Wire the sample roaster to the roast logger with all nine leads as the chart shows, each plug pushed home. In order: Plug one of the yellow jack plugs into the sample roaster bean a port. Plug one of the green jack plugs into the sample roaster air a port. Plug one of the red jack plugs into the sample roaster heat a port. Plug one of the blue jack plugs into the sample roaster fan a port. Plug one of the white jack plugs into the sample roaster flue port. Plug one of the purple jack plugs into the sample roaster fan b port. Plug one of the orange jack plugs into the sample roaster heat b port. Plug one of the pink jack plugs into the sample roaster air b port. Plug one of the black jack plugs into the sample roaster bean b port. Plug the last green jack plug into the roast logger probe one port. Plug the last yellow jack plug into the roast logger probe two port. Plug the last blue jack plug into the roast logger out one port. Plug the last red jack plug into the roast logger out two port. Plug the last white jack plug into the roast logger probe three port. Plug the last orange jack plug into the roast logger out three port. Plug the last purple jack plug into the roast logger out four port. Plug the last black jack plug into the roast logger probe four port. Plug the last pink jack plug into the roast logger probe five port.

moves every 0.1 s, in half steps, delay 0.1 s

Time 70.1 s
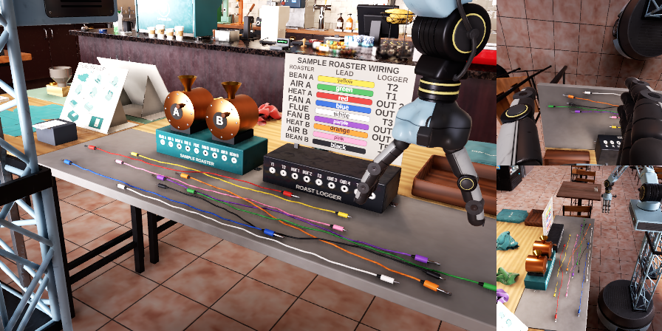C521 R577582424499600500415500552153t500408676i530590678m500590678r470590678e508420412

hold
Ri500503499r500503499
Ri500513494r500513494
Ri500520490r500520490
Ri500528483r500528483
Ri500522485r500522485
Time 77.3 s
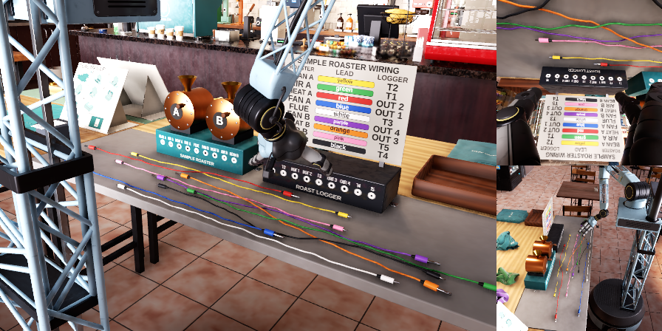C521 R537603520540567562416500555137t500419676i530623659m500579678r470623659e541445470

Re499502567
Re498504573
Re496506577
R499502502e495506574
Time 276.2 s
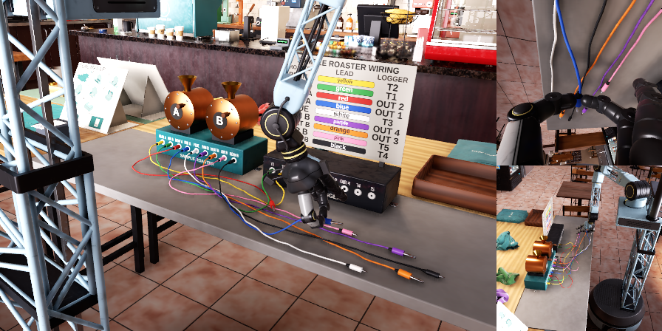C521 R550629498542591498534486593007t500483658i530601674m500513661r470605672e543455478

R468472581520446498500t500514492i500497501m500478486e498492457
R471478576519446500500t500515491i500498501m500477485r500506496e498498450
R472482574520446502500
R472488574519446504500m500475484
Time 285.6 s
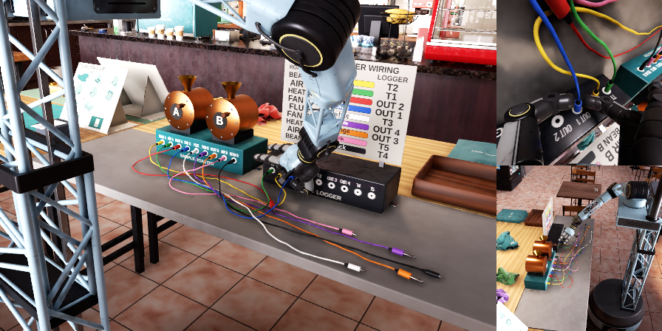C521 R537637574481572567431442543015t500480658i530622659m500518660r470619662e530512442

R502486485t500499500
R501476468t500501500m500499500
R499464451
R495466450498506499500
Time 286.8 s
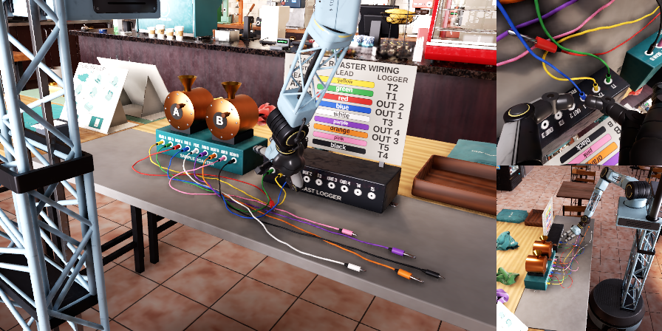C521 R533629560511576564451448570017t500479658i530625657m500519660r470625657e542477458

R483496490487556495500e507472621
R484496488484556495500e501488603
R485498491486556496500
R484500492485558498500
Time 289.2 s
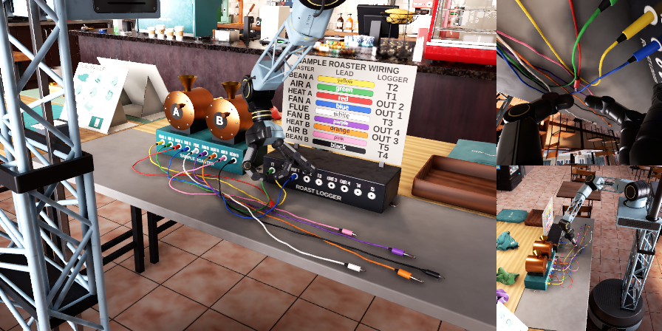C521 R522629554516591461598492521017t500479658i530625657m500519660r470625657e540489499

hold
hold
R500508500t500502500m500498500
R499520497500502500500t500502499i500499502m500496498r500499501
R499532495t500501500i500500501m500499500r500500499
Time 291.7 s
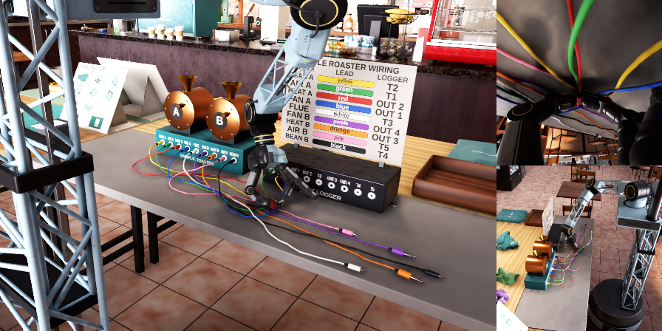C521 R524645547515591462598492519007t500484658i530622659m500514660r470620661e538499496

Ri500493506m500493497r500499500
Rt500505498i500492506m500492496r500497502
Ri500492506r500492506
hold
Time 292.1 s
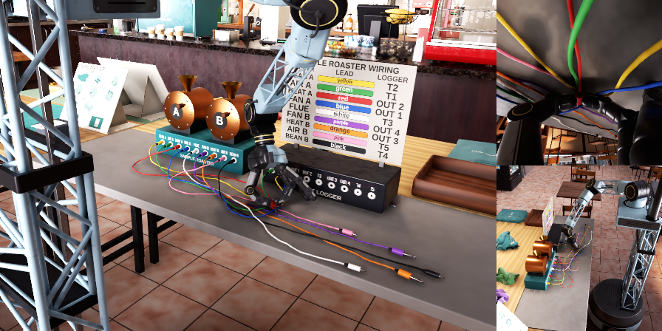C521 R523645547515591462598492519007t500484658i530614666m500514660r470617663e538499496

Rt500506497i500494504m500491495r500492505
Rt500507496i500495503m500489494r500492505
R496500502i500497502m500488494r500493504
R490496508i500498501r500494503
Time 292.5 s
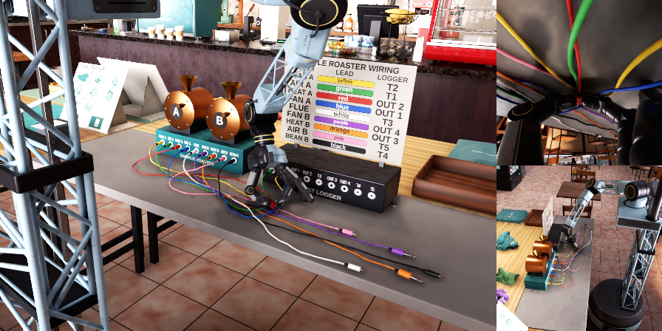C521 R524645547515591462598492519007t500484658i530610669m500514660r470607670e538499496

R483494518t500508496m500487493r500498501e497508510
R476494525t500509495i500499500m500486492r500501499
R473492526i500499500m500485492
R475488522i500496502m500486492r500498501
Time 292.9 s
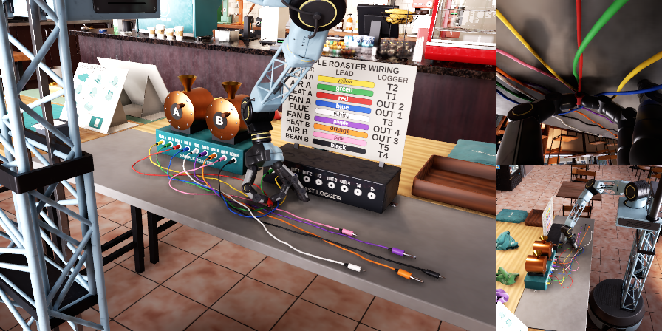C521 R521645549515591462598492519007t500484658i530608670m500514660r470602673e538500498

R481470517t500508496i500493504m500487493r500495503
R488444512t500510494i500492504m500485491r500493503e509466496
R494438506500500500500t500511494i500493504m500483490r500494503
R499464502t500512493i500494503m500481489
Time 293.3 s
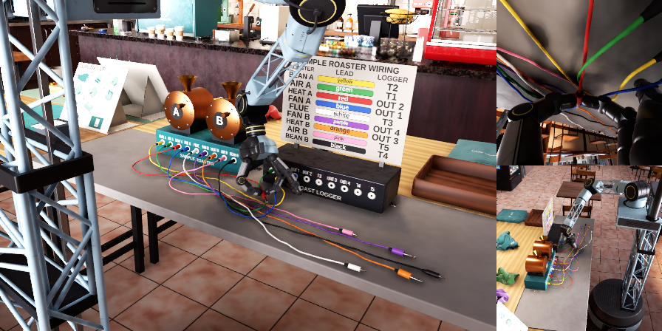C521 R517639553515591462598492519007t500484658i530602673m500514660r470599674e538497500

Ri500497501r500499501
R500500500t500510494i500497501m500483490r500499501
Rt500507496i500497501m500488494r500497501
Rm500488493r500498501
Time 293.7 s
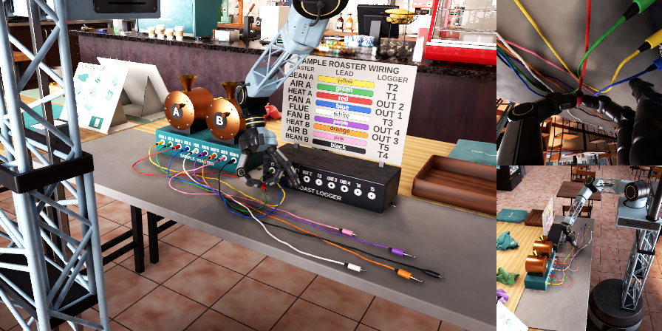C521 R516634553515591462598492519007t500484658i530596675m500514661r470596676e539494500

hold
R501498498
R501490482501496498500
R503482467499488497500
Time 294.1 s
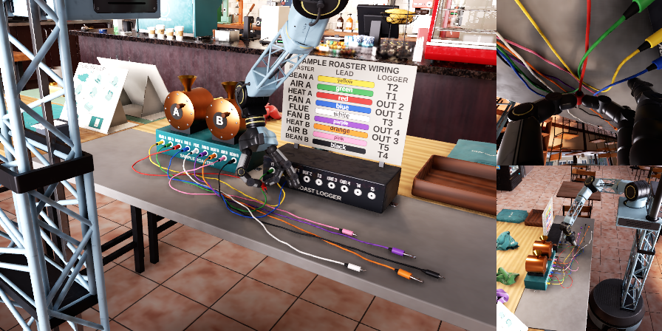C521 R516634553515591462598492519007t500484658i530594676m500514661r470594677e539493500

R512480468501470494500
R520484482503454490500e507460500
R524488491504444489500t500508495i500501500m500487492e506462501
R522490494506442490500t500510494m500485491
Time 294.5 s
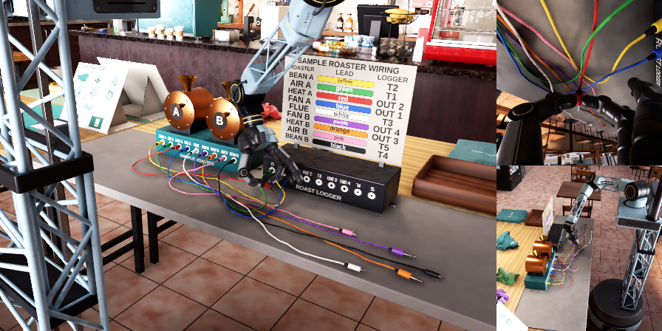C521 R519630548525591467592488536007t500484658i530594676m500514661r470594677e541487498

R522490494508442491500t500511493m500483489
R522492494508442491500t500512493m500480488e505460496
R519494495508442491500t500514491m500478486e506470482
R521494496510444492500t500515490m500476484
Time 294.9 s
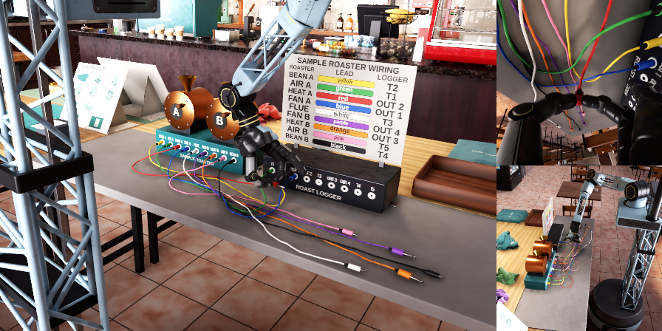C521 R524629547541590485570480569007t500484658i530595676m500514661r470594677e542479498

R519496495511444493500
R521494496513442494500e507472457
R521496496514442497500e508472444
R524496495513442498500e509474438
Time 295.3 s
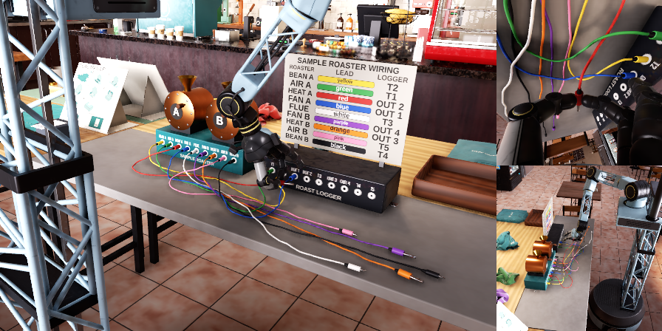C521 R528628547547588506541473587006t500484659i530595676m500514661r470594677e543473493

R523496497513442498500
R521498501513442501500
R523498504513442501500e502482422
R522502506514442504500e500496411
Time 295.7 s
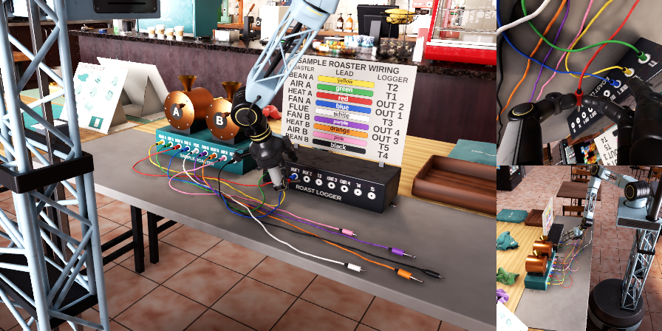C521 R532627548540585534498464593006t500484659i530595676m500514661r470594677e544467482

R520506510514442504500e498508406
R519508511513442505500
R515512514512444507500
R517512515511444509500
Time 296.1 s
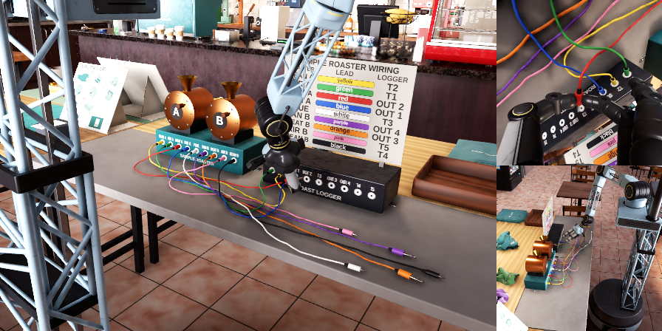C521 R535628550520582553463456582006t500484659i530595676m500514661r470594677e543467466

R518516513509448508500
R522516511508452507500
R520518514508456507500e455616396
R523522521507462509500
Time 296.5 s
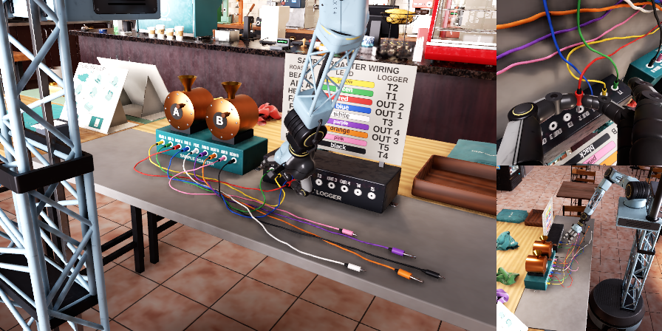C521 R537631554495579561439449561006t500484659i530595676m500513660r470594677e539481445

R522522525506472506500
R520520526
R513510522502498501500
R506504513t500514490i500499500m500478486
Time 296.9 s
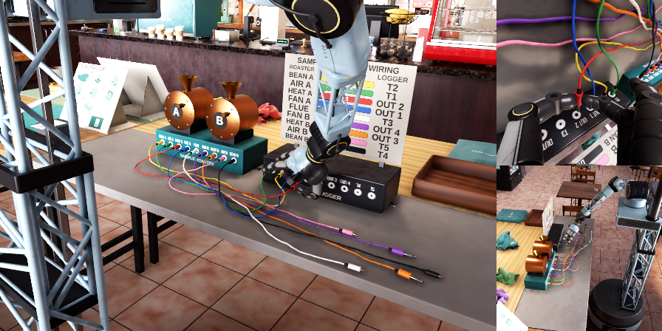C521 R541635558479577561430445545006t500484659i530595676m500513660r470594677e533499438

Rt500511493i500497501m500483490r500498500
Rt500508495i500497501m500489494r500497501
Ri500499500r500499500
Rr500501500
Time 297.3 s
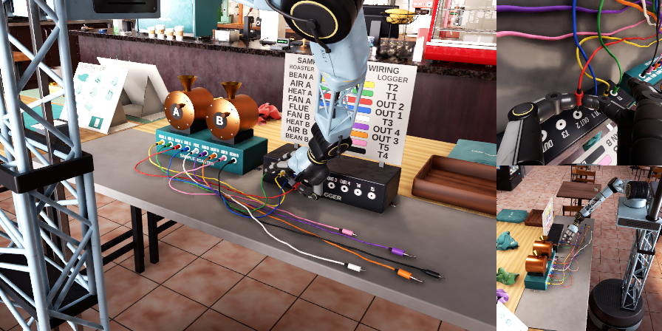C521 R542636559480577561430445546006t500484659i530593677m500514661r470592677e533500439

Ri500501499r500502499
hold
hold
R508500510496496502500
R515500518492494505500
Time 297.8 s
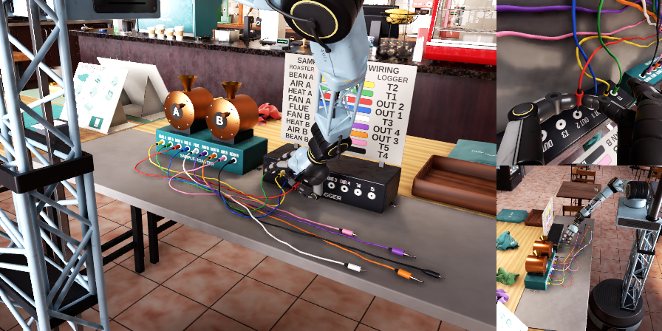C521 R542636559480577561430445546006t500484658i530593676m500514661r470594677e533500439

R516498524492494505500i500501500m500487493r500501500
R512498519493496503500m500489493
R508498514496496502500
R509500512
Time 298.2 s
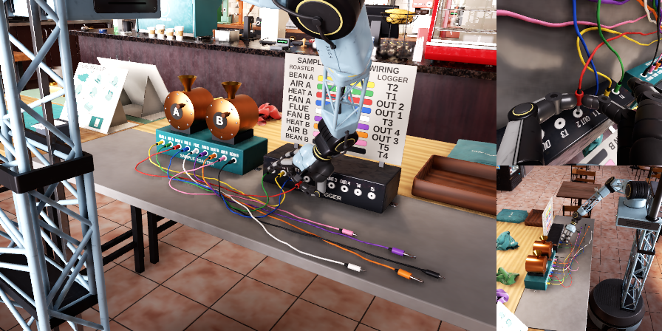C521 R544636563475579557430445546006t500484658i530594676m500514661r470595676e535499446

R506500513m500489494
R507500511
R505500508
R502500504t500509494m500486492
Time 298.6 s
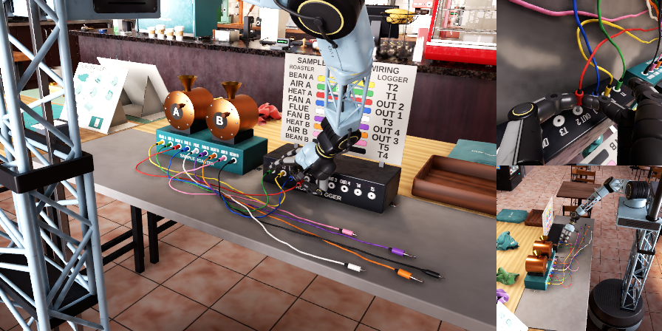C521 R546636565474579556430445545007t500484658i530594676m500514661r470595676e536499449

Rt500508496m500488494
hold
hold
R501500503t500509495m500486492
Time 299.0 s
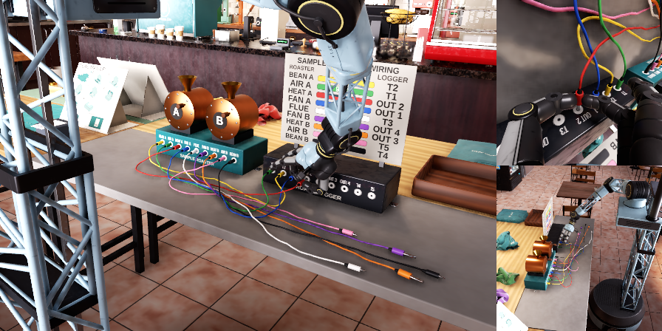C521 R546636565474579556430445545006t500484659i530594676m500514661r470595676e536500449

Rt500509494
R503500507
R506500510
R507500511
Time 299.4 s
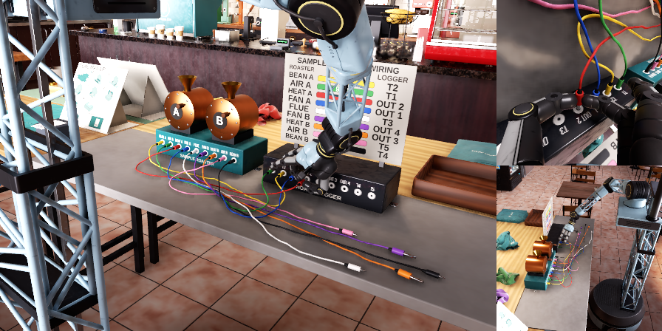C521 R547636566474579556430445545006t500484658i530594676m500514661r470595676e536500450

R508498514t500511493m500483489
R510498515t500512492m500480487
R510500515t500514491m500477485
R506500510t500516489m500475483
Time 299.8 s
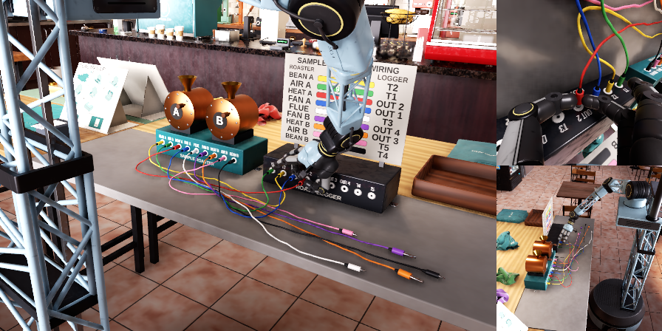C521 R548636568474579556430445545006t500484658i530594676m500514661r470595676e536500452

Rt500517488m500473481
Rt500518487m500472480
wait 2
R502500504t500510494m500484491
R500500500t500499500m500499500
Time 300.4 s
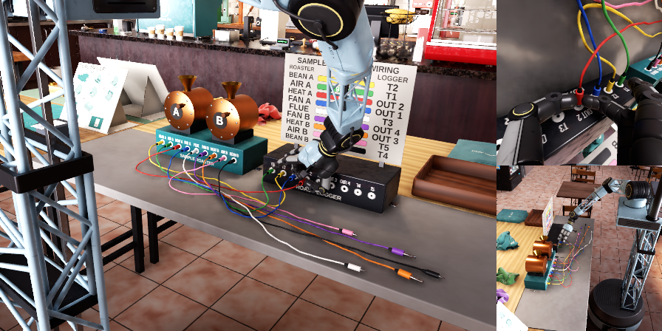C521 R548636568474579556430445545006t500484659i530594676m500514661r470595676e536500452

Rm500501500
Rt500499500
R500500500t500499500m500502500
R497500498t500498500m500502500
R491502492507504497500t500494500i500502499m500505500r500502499
R485506486514508497500t500495500i500515493m500504500r500515492
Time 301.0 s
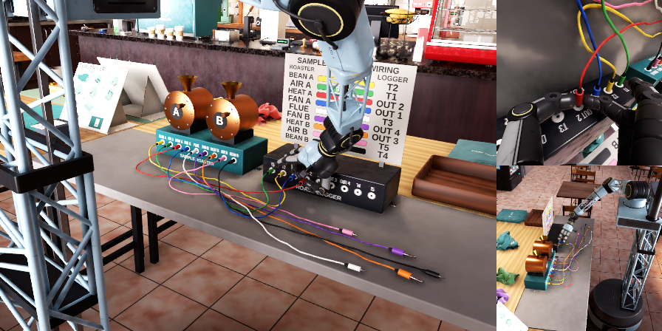C521 R548636568474579556430445545010t500483658i530594676m500516661r470595676e536500452

R482508480519510495500t500497500i500517491r500519489
R481506482519508495500i500519488m500500499r500522486
R487504487512506496500i500515489r500516489
R493502496i500513490r500511492
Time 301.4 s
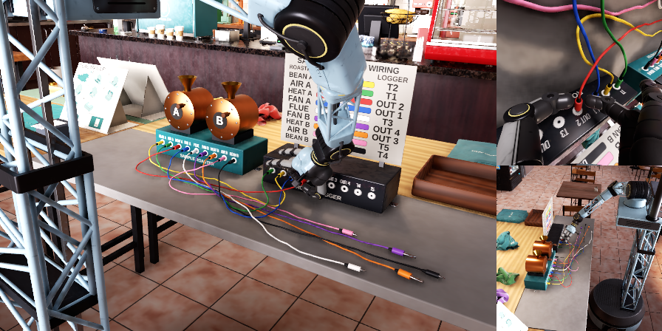C521 R544637565480572566431442543017t500479658i530613666m500519660r470616664e531508440

Ri500509493r500505495
Rt500502499i500505496m500498500r500503497
Rt500506499m500495500
hold
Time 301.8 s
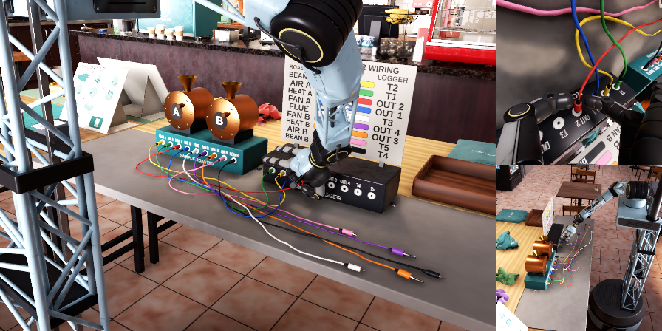C521 R544637565481572567431442543015t500479658i530624657m500518660r470624658e529509437

Rm500495500
Rt500503500m500495500
Rt500498500m500495500
Rt500499500m500499500
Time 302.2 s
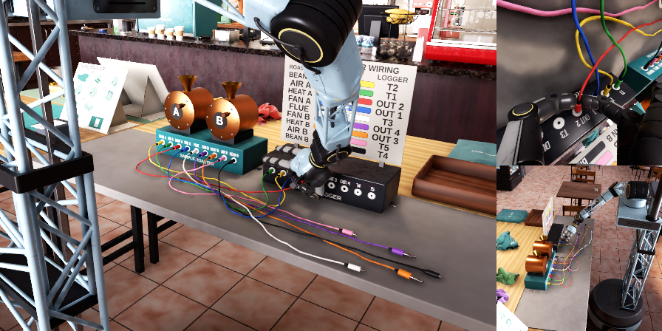C521 R544637565481572567431442543005t500484658i530624657m500512660r470625657e529509437

Rt500505497i500497502m500492495r500497503
Rt500511494i500493506m500484489r500493506
Rt500516490i500493506m500477483
R502500501t500516490i500492506m500476483r500492506
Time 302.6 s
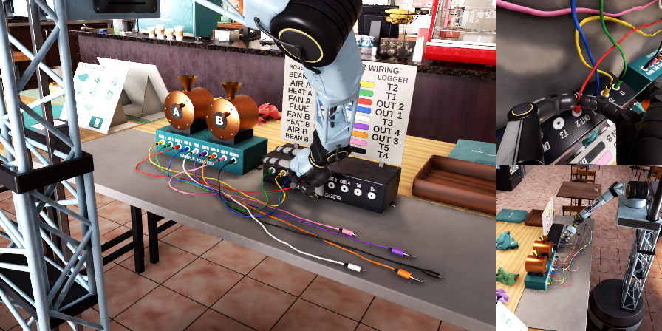C521 R544637565481572567431442543002t500485657i530620661m500510659r470621661e529509437

R506498506i500492506r500492506
R509498512t500516490i500492506m500475483r500492506
R515498518t500517490i500492505m500474482r500492505
R517496522i500492505r500492505
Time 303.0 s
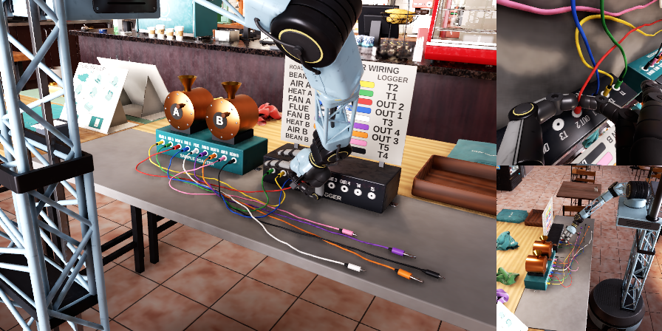C521 R544638566481572567431442543000t500486657i530611668m500509659r470611667e529510438

R520496526i500492505r500492505
R518496525i500492505r500492505
R515496518i500493504r500493504
hold
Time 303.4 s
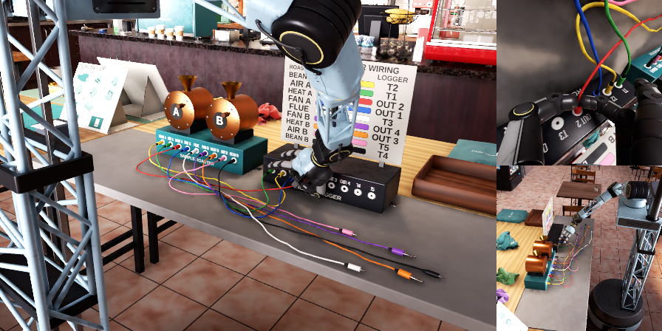C521 R546638568481572567431442543000t500486656i530601674m500509659r470602673e530511441

hold
R508494507t500514492i500502499m500477485r500501499
R504494500t500506496i500512492m500489493r500512493
R503494499t500496500i500521487m500504499r500516490
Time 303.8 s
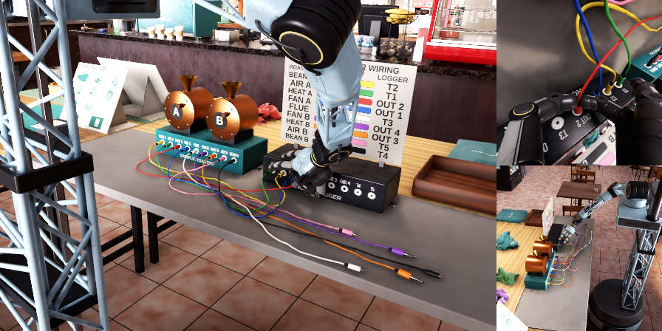C521 R546638568481572567431442543000t500486657i530599675m500509659r470599674e530511440

Rt500493501i500517489m500510501r500516489
R502496501t500493501i500515489m500511501r500515489
R501498498t500493501i500506495r500512491
R499492490t500497501m500503501
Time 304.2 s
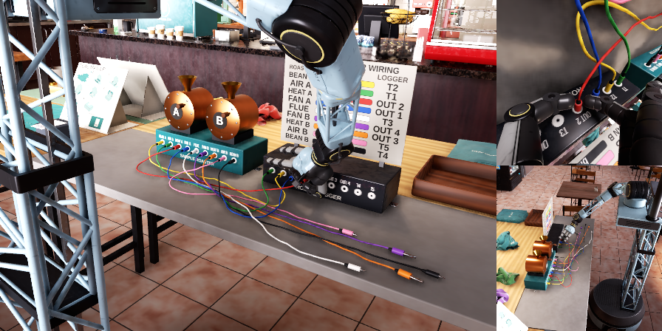C521 R546637568481572567431442543015t500480657i530619662m500519660r470620661e530510440

R501482479t500499500i500504496m500499500
R499470460t500501500
R501462440500502500500m500499500
R506466420498512496500i500505496r500502498
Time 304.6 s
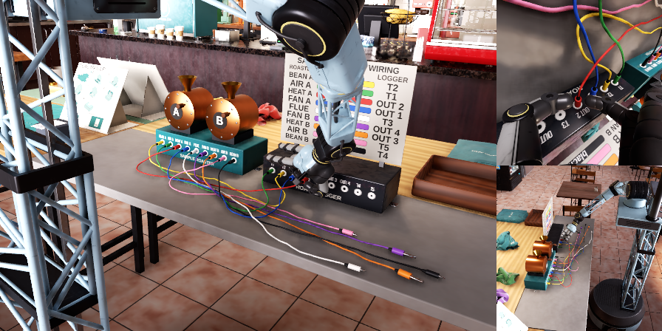C521 R546633562482572567431442543018t500478658i530621660m500519660r470623658e530507436

R510478408494526494500i500505496
R512488405491538492500
R511490407489542491500i500500499
R511492411487544490500e537372539
